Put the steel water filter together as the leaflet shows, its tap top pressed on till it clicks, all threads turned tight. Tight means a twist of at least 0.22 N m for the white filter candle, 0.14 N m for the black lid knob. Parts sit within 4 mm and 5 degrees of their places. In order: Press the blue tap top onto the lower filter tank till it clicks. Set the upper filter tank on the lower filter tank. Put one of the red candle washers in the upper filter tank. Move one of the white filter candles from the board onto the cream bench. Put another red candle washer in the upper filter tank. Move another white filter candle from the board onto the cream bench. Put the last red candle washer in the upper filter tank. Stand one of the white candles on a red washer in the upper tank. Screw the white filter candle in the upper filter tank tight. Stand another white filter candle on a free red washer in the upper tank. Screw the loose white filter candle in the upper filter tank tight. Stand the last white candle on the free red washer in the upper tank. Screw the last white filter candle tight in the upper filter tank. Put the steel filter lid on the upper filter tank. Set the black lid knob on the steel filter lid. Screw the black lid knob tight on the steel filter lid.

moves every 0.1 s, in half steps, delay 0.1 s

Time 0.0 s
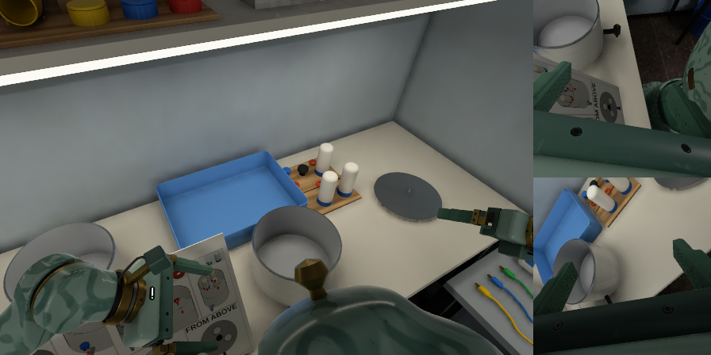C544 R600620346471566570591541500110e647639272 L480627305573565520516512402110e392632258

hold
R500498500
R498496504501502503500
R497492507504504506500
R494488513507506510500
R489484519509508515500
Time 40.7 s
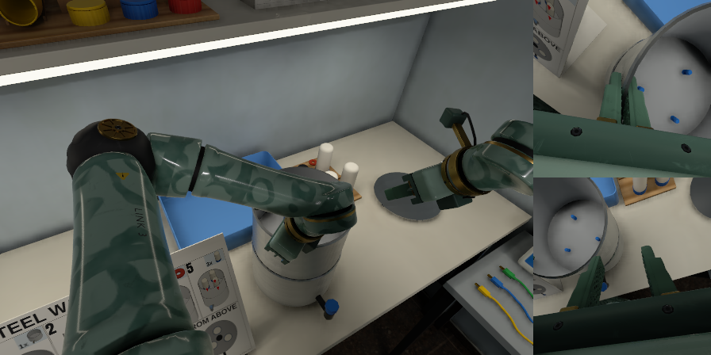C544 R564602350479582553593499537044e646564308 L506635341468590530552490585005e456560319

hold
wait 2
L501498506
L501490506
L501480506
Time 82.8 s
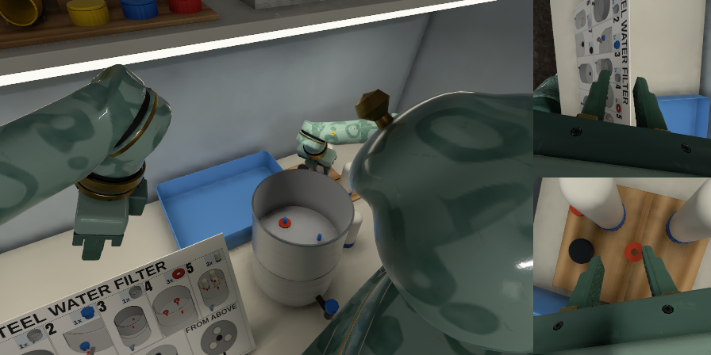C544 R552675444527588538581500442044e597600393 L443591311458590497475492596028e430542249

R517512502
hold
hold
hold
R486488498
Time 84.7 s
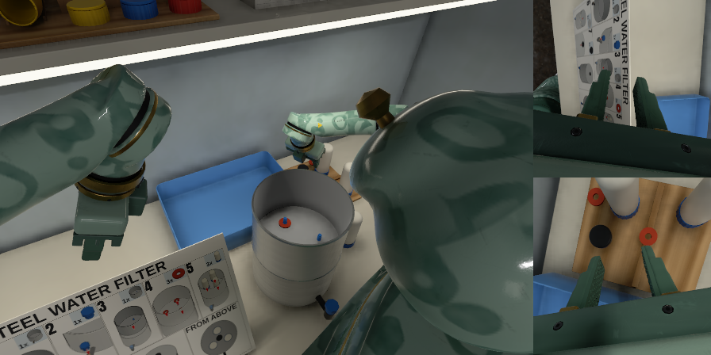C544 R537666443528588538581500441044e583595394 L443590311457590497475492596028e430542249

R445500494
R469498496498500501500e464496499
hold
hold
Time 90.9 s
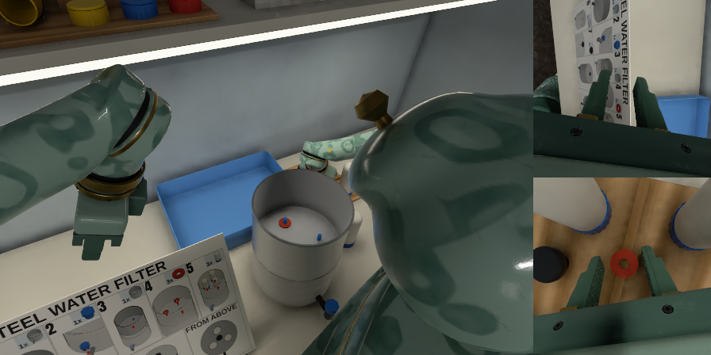C544 R554691444527588538581500441044e593605392 L443591311458590497475492596028e430543249

hold
hold
R502500499
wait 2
R498472491497494500500
R497442480493486498500
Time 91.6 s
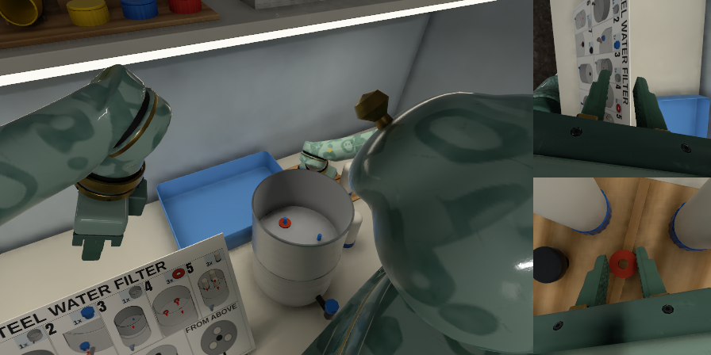C544 R554690444527588538581500442031e594603392 L443591311458591497475492596028e430543249

R494418462485472497500
R492406443479458496500e550438500
R489402433476450495500
R487402427475446497500
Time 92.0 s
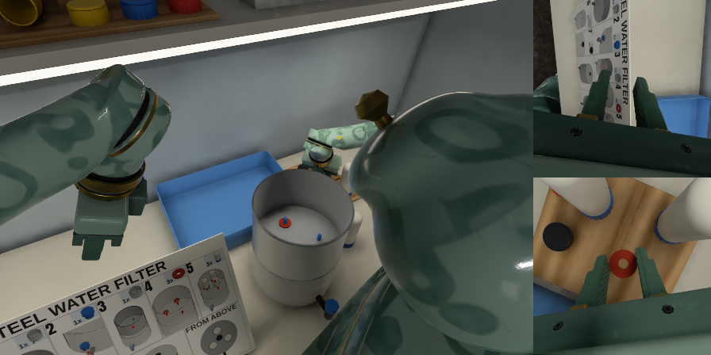C544 R552672435520592534593493464031e604591392 L443590311458591497475492596028e430542249

R487406427476446498500
R487406427477444500500
R487404427480442500500
R487404427481442502500
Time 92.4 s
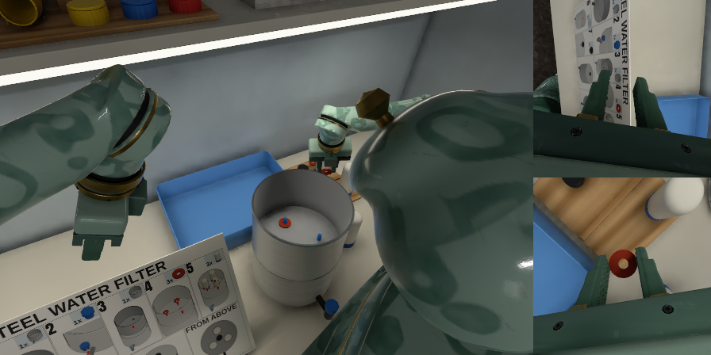C544 R549652419509597524599490505031e614583389 L443591311458591497475492596028e430542249

R486404425482442503500
R486404425484442505500
R484404427488442507500
R486404425489442508500
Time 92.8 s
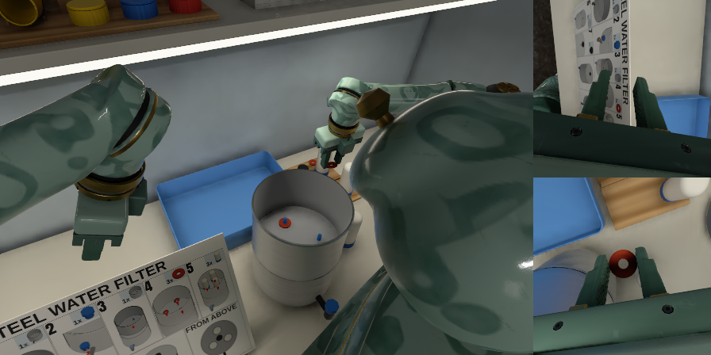C544 R546632404497599515588496547031e619578387 L443591311458591497475492596028e430542249

R486404425489440508500
R485410428490440510500
R481426429494440512500e504476495
R478446429495442514500e502478496
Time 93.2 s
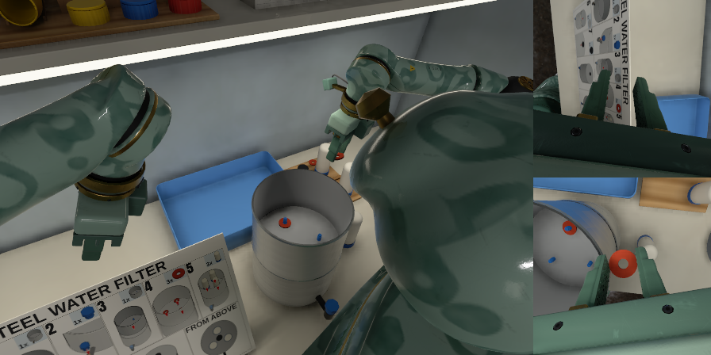C544 R542613388485599505560505580031e621573385 L443591311458591497475492596028e430542249

R473478432497442515500
R468508434498442517500
R461544439499442518500
R456572443500444520500
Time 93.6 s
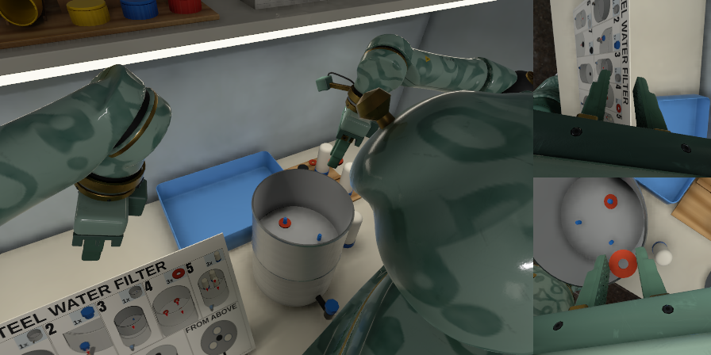C544 R535612373473596494515510598031e619573386 L443591311458590497475492596028e430542249

R456592446501448522500
R456602448504450522500
R458602452505454524500
R459596453505456524500
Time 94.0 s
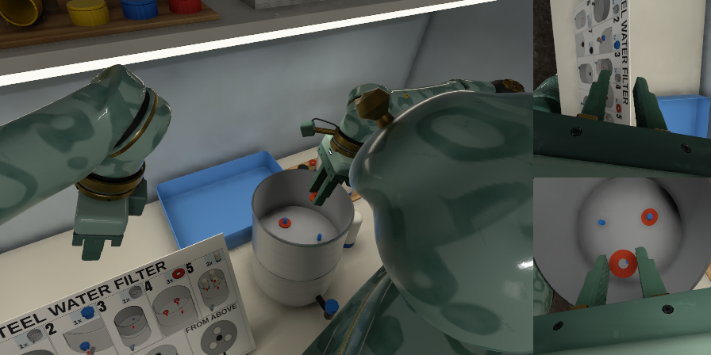C544 R526630364465593486482507598031e615581389 L443591311458590497475492596028e430542249

R467578463505464519500e474526512
R477556473505476514500e477516510
R488528487503488508500e488512504
hold
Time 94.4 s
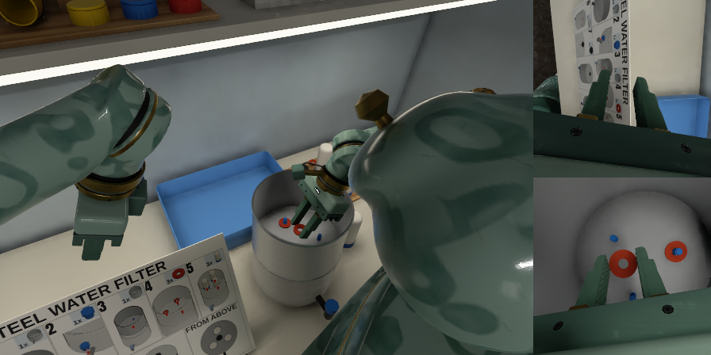C544 R520646357458589481460500591031e610585391 L443591311458591497475492596028e430542249

hold
R502500499
R498502497
R485512487
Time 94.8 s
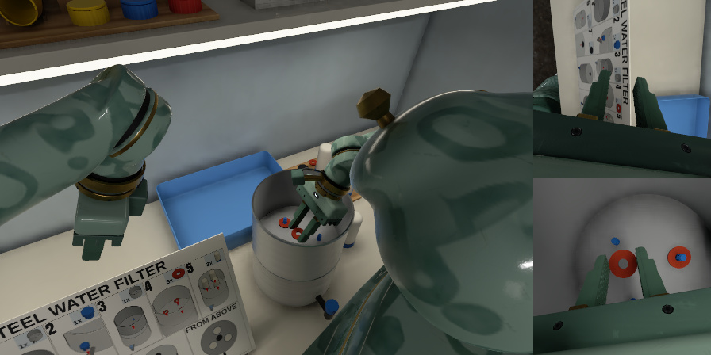C544 R520646357457588481459500591031e610586391 L443591311458590497475492596028e430542249

R473522475
R472528473
R477528480
R488518487
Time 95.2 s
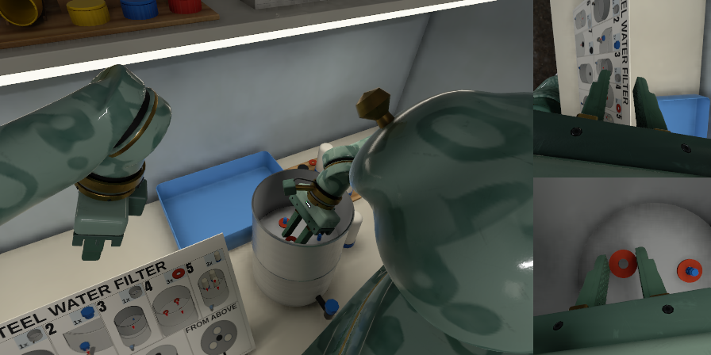C544 R515651352458589481459500591031e601589393 L443591311458591497475492596028e430542249

hold
hold
hold
R500506500
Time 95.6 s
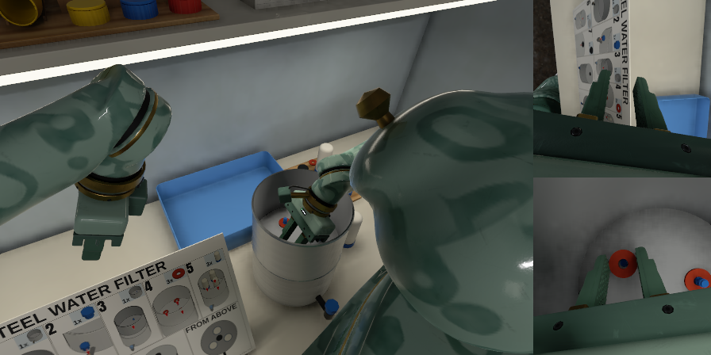C544 R514653351457588481459500591031e600590393 L443591311458590497475492596028e430542249

R500514500
R500518500
R500518500
R502518499
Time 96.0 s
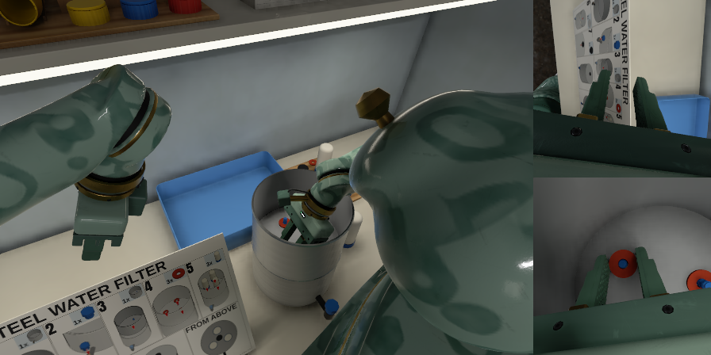C544 R514656351457588481459500591031e600591393 L443591311458591497475492596028e430542249

R502516499
R500510500
hold
hold
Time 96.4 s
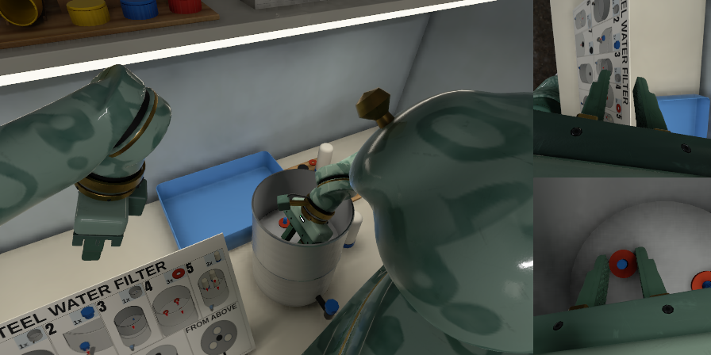C544 R514659351457588481459500591031e599593393 L443591311458591497475492596028e430542249

hold
R502498499500500500510
R502498499500500500509
hold
R500500500
hold
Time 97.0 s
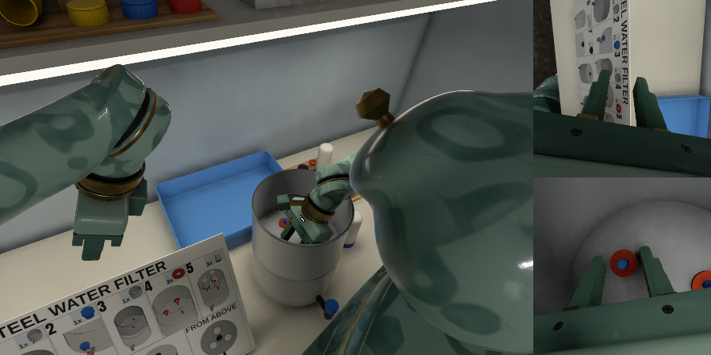C544 R514659351457588481459500591040e600593393 L443591311458591497475492596028e430542249

hold
hold
R503472500
R508444507
R523424523
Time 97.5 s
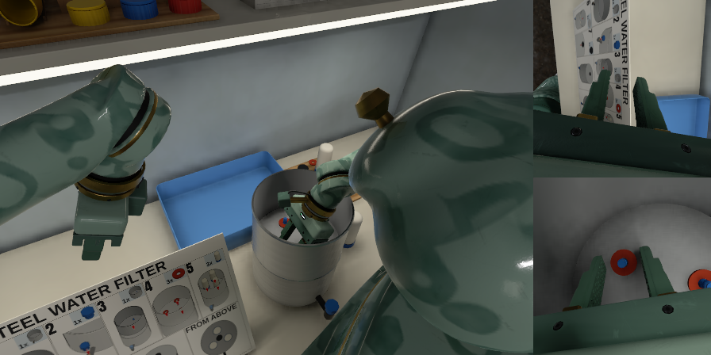C544 R514653352457588481459500591040e601590393 L443591311458591497475492596028e430542249

R535412536
R528396527e548450484
R511386512e524450492
R503384510502502499500e511450494
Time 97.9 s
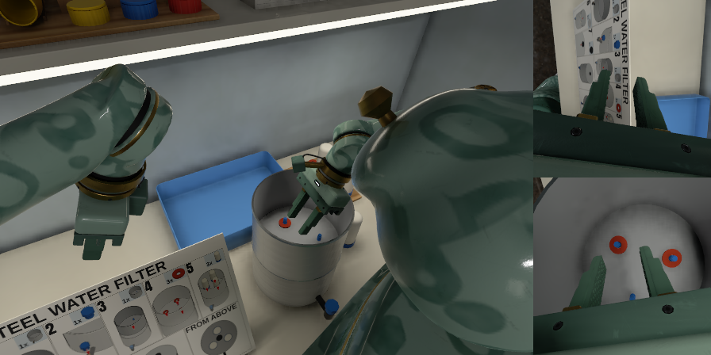C544 R520631357457588481459500591040e611580390 L443590311457590497475492596028e430542249

R507390525500508497504
R519416558501522494500
R532448591502536493504
R536486611504542492500
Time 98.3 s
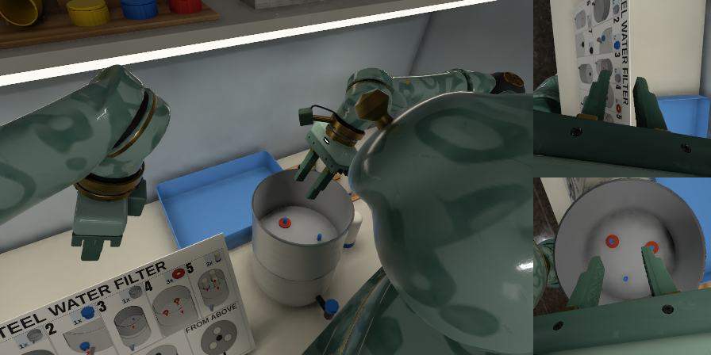C544 R523613369457590488473500596048e617574387 L443591310458590497475492596028e430542249

R537514618504546492503
R538528619504546495500
R539532621505546496503
R541532620506548498500
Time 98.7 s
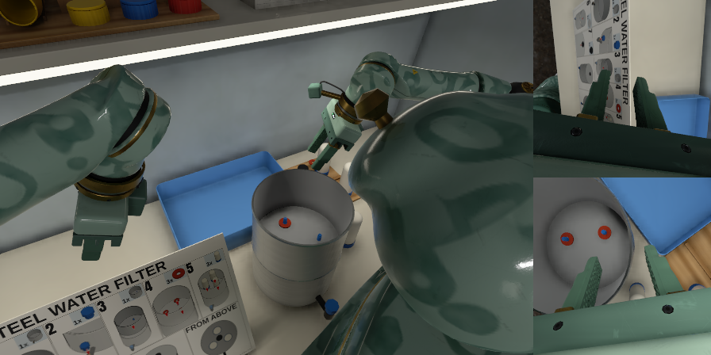C544 R532618394459591503506499600054e625578384 L443591311458591497475492596028e430542249

R540534618506548501503
R540534618507546502500
R540532618507546502504
R541532620506546505500
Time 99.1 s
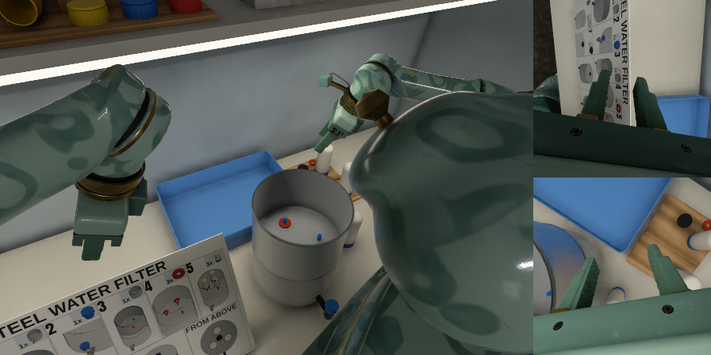C544 R540624419462590520539496592061e628581382 L443591311458591497475492596028e430542249

R541532620507546510503
R540534618508546511500
R541536617508544511503e492500509
R538546609507542512500
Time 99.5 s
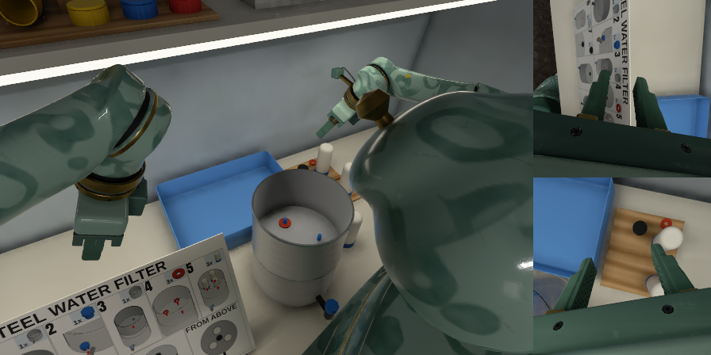C544 R549632443465587535567497575067e627583382 L443591311458590497475492596028e430542249

R534560600507538512500
R528582579507530510500
R521592557506520508500
R513584530504512505500
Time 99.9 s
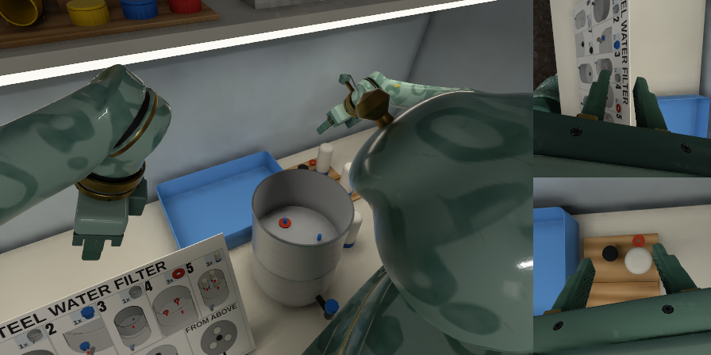C544 R555647461467583546581500558067e622586385 L443591311458590497475492596028e430542249

R506562511
R501534502
hold
hold
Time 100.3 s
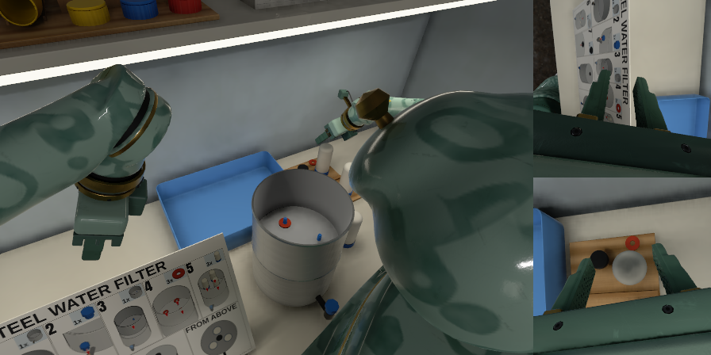C544 R555656462468582547582500557067e620588386 L443591311458590497475492596028e430542249

hold
R503524500
R506548501500502500500
R506560501
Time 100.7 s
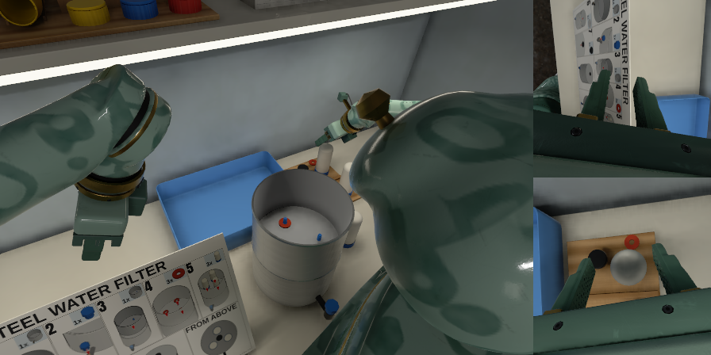C544 R556661462468582547583500556067e619590387 L443591311458590497475492596028e430542249

R503562500
R502552499
R500538500
R500518500
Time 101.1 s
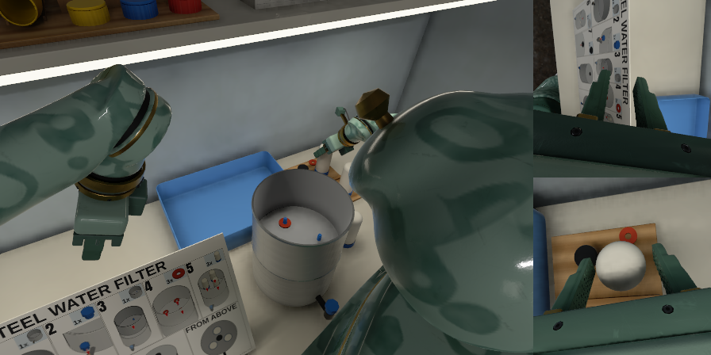C544 R556673463468582547583500556067e616594388 L443591311458590497475492596028e430542249

hold
hold
R500498497500500500460
R502500499500500500460
R500500500500500500460
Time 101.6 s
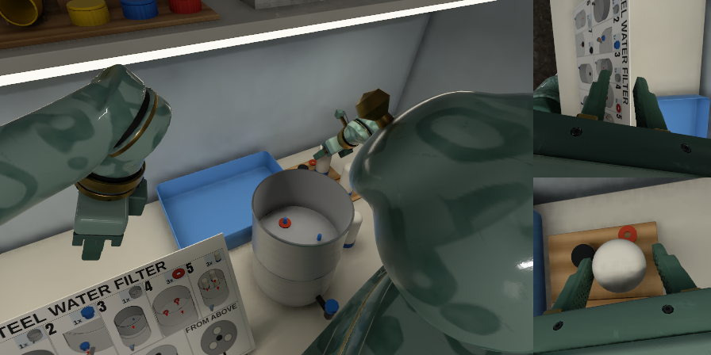C544 R556673462468582548583500556047e616594388 L443591311458590497475492596028e430542249

R500500500500500500490
R500500500500500500490
R500500500500500500490
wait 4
R500472500
R500442500
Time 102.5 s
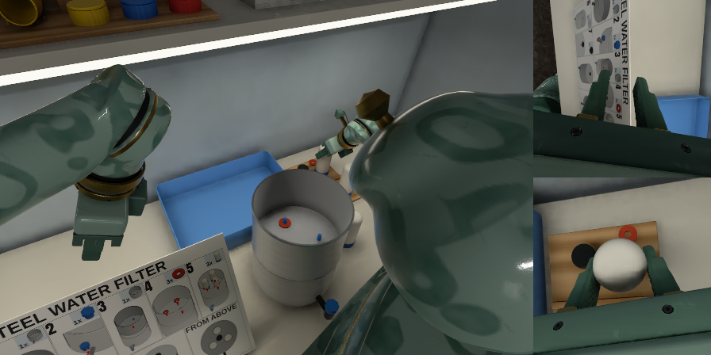C544 R556673462468582547583500556047e616594388 L443591311458590497475492596028e430542249

R500408500
R502390496
R509382483
R515388466
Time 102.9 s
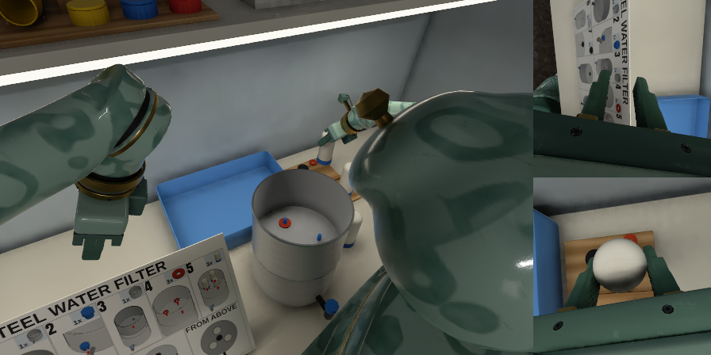C544 R557653462468582548583500556047e623587385 L443591311458590497475492596028e430542249

R527408439
R537436414
R545466398
R548488391
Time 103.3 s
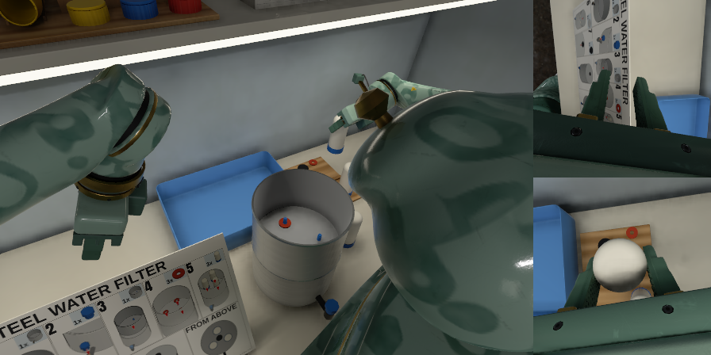C544 R564636444468582548583500556047e638585374 L443591311458591497475492596028e430542249

R548502391e569514419 Le500500500
R549508390e565520413
R546522392498498501500
R542540397
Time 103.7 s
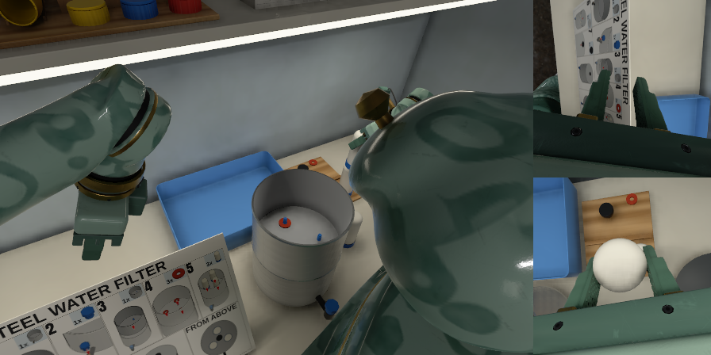C544 R573637424468582548583499556047e652588356 L443591311458591497475492596028e430543249

R535566413
R528590434498500501500e523514447
R517602462
R508604481
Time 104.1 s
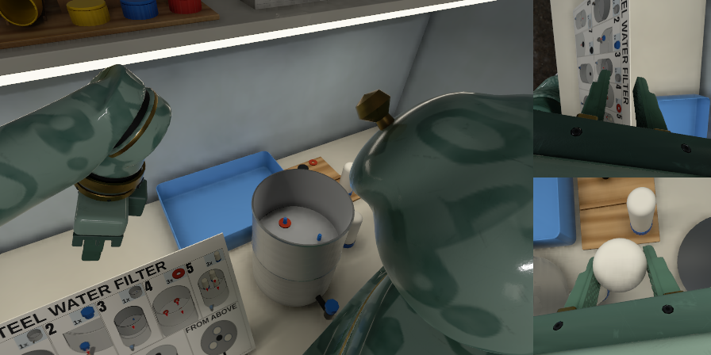C544 R580653408468582548583500556047e657591345 L443591310458591497475492596028e430543249

R502586493
R502560496
R500530497
hold
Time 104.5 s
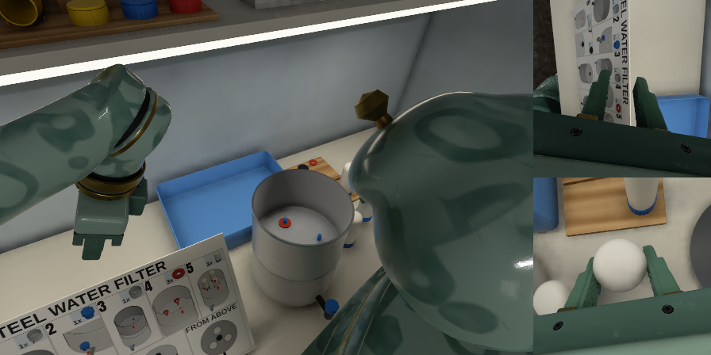C544 R581669407467582547583500556047e655593349 L443591311458591497475492596028e430543249

R502498499
hold
R500500500
R500512500
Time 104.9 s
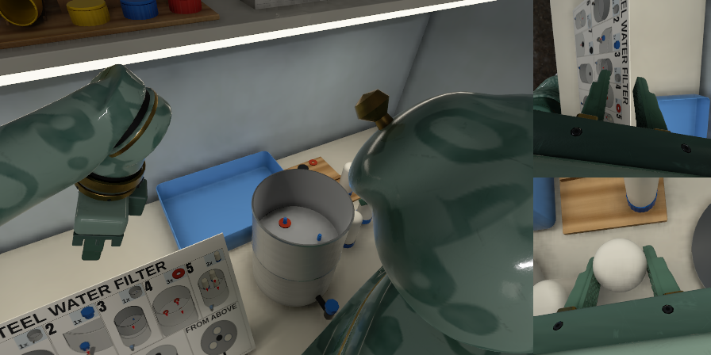C544 R581670407467582547583500556047e655593349 L443591311458590497475492596028e430543249

R500524500
R500526500
R502520499e495512504
R502510499
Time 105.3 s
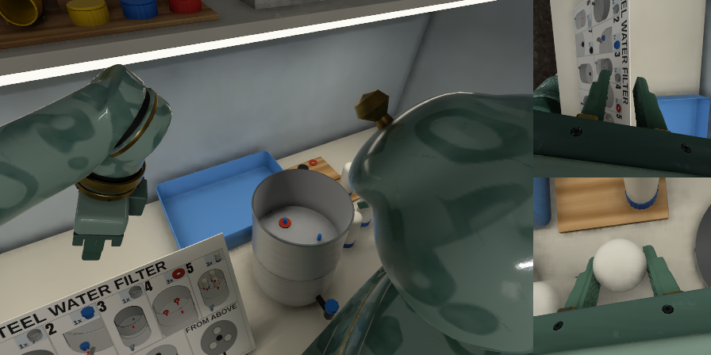C544 R581675407467582547583500556047e654595351 L443591311458590497475492596028e430542249

hold
hold
hold
R499500498
R499502498
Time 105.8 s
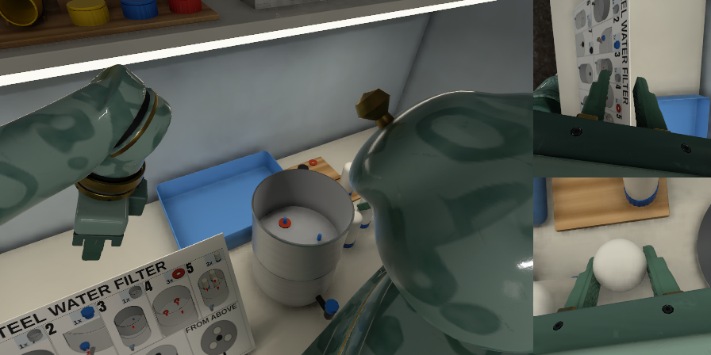C544 R581676407468582547583500556047e654595351 L443591311458590497475492596028e430542249

hold
hold
hold
R500498500500500500500
hold
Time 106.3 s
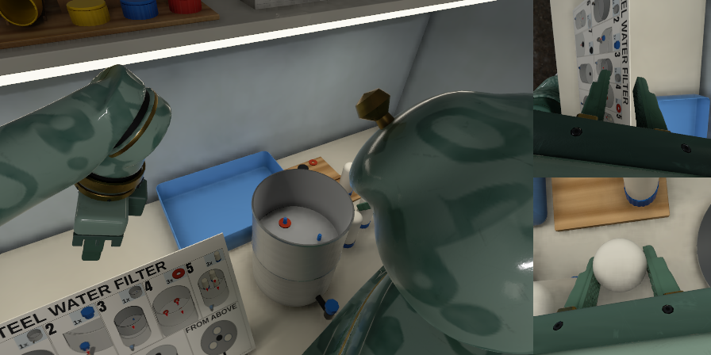C544 R581676407468582548583499556047e654595351 L443591311458590497475492596028e430542249

hold
hold
R500500500500500500513
hold
hold
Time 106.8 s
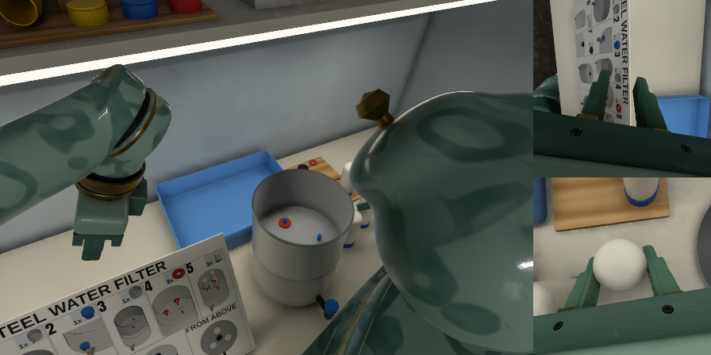C544 R581676407468582548583499556060e654595352 L443590310458590497475492596028e430542249

hold
hold
hold
R500476497501500502500
R500448497
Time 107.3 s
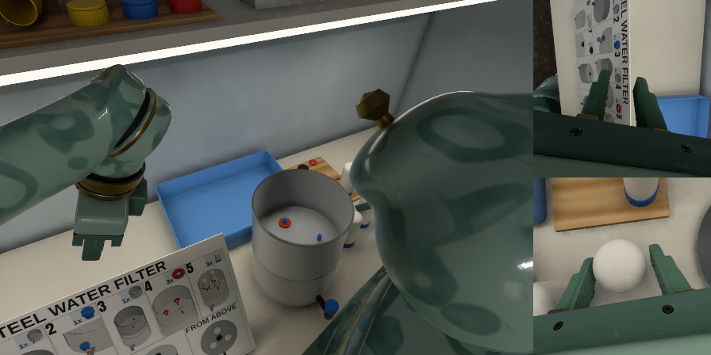C544 R581674407468582548583500556060e654595351 L443591311458590497475492596028e430542249

R500418497
R498404504500502500497
R487416532497508500500
R472440566493516498500
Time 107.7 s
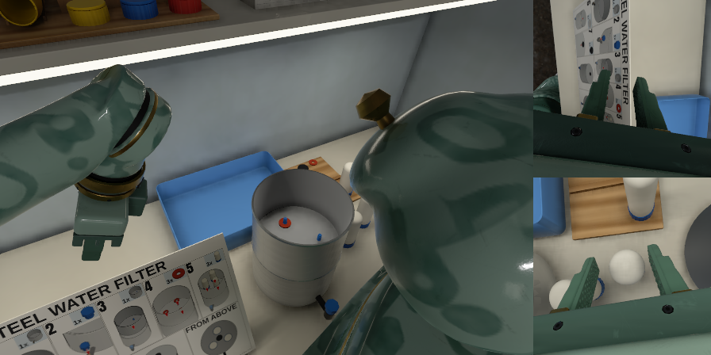C544 R580656409469582548584500554057e656590348 L443590310458590497475492596028e430542249

R461472590493522498500
R456496601493524498495
R456506604493526498500
R455510602493528498497
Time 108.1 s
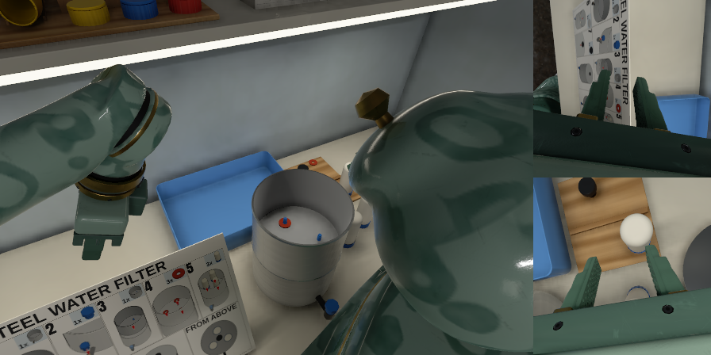C544 R571653430478585547592502539052e643587369 L443591311457590497475492596028e430542249

R456512604496528498500
R457514606498528497497e403486577
R457514606498528497500e394488568
R458514603499526498500e388494560
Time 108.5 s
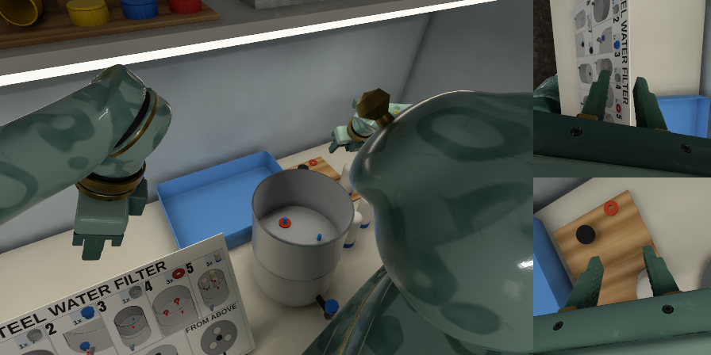C544 R561656453489588547598502519046e622585386 L443590311457590497475492596028e430542249

R460530599499526498500
R463546593500524497497
R470568573502520496500
R479582551503514498500
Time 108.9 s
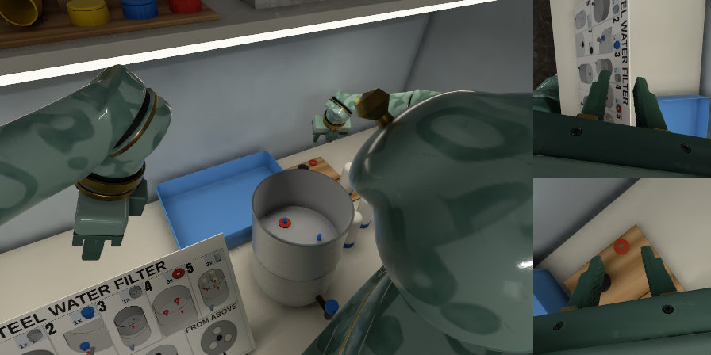C544 R553666471499589546600501501043e596590394 L443591311458590497475492596028e430542249

R491574527
R500556510503502500500
R504530502
hold
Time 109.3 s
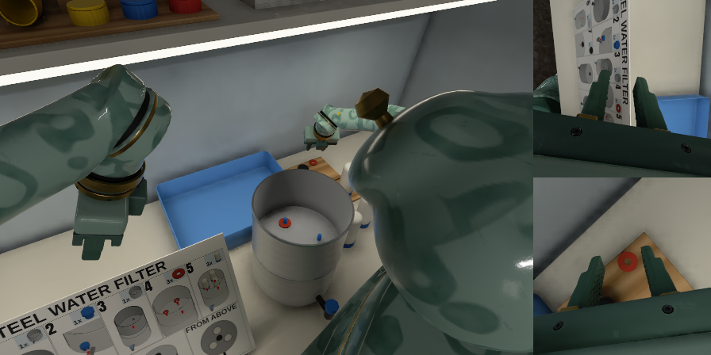C544 R552679475500588547600501498043e587599394 L443591311458590497475492596028e430542249

hold
hold
R500524500
R499548498499500498500
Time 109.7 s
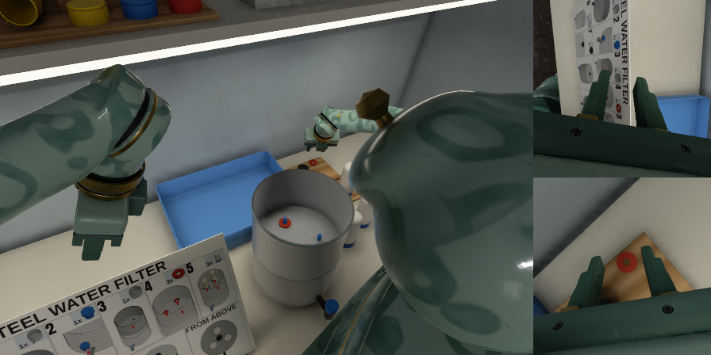C544 R552681475500588547600501498043e586600394 L443590310458590497475492596028e430542249

R499554498
R498544501
R500536500
R499526498
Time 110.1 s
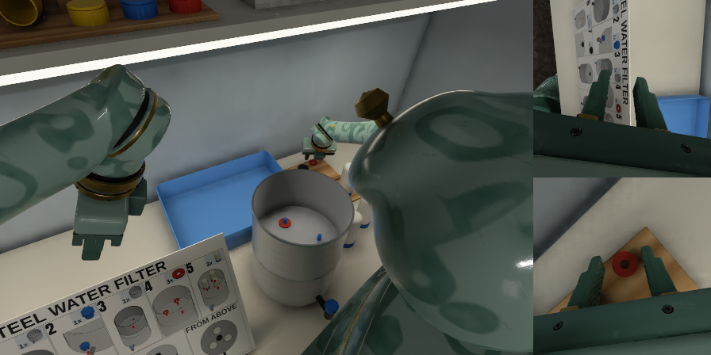C544 R551691475501588547600500498043e579609391 L443591311458591497475492596028e430542249

R500514500
hold
hold
hold
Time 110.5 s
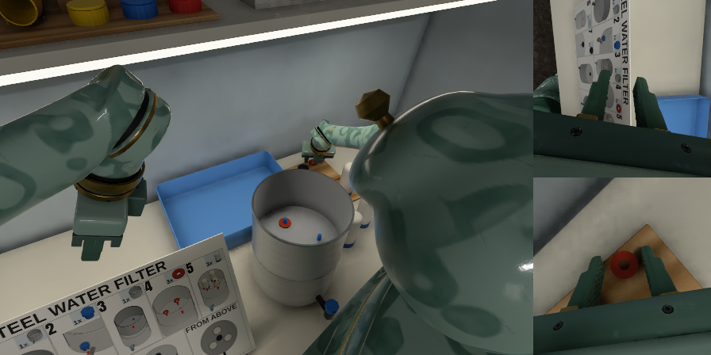C544 R551693475501588547600500498043e577610391 L443591310458591497475492596028e430542249

R502500499
R502498499
hold
hold
R500498500500500500484
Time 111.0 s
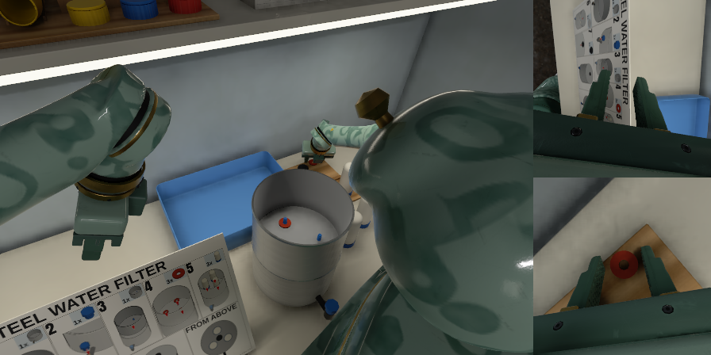C544 R552692475501588547600500498043e578610391 L443591311458591497475492596028e430542249

hold
hold
hold
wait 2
R502478499
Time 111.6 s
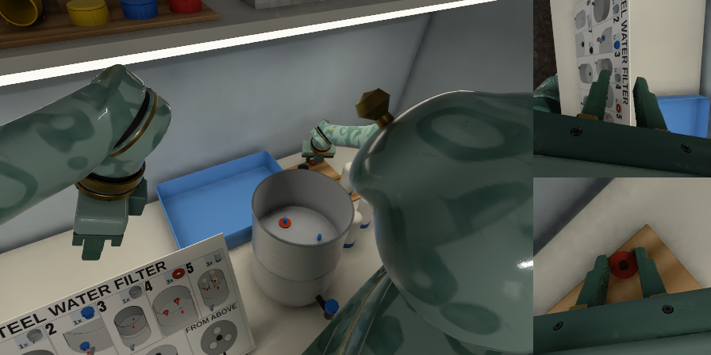C544 R551692475501588547600500498031e577610391 L443591311458590497475492596028e430542249

R502458499
R502450499
R500458497
R502474499
